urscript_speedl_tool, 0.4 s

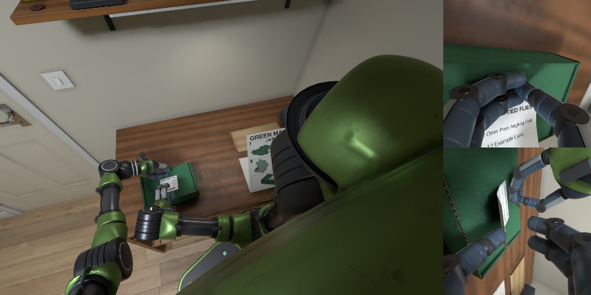R -220 760 278, -13 49 86, -21 -86 46, 22, tips 0 -20 146, 12 19 146, -12 18 146. L -256 825 392, 46 86 22, 79 -51 35, 0, tips 0 6 146, 12 0 143, -12 2 145. Base. Head -41 57. Camera 1710, 0 84 54, 100 0 0

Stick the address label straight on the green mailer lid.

speedl(in_tool([-0.004, 0.000, -0.020, 0.00, 0.00, 0.00]), a=5) # right
rq_move(211) # right
set_thumb([0.000, 0.000, 0.000]) # right
set_index([0.000, 0.000, 0.000]) # right
set_middle([0.000, 0.000, 0.000]) # right
speedl(in_tool([0.000, 0.000, 0.000, 0.00, 0.00, 0.00]), a=5) # left
rq_move(255) # left
set_thumb([0.000, 0.000, 0.000]) # left
set_index([0.000, 0.000, 0.000]) # left
set_middle([0.000, 0.000, 0.000]) # left
set_base([0.000, 0.000, 0.000])
set_head([0.00, 0.00])
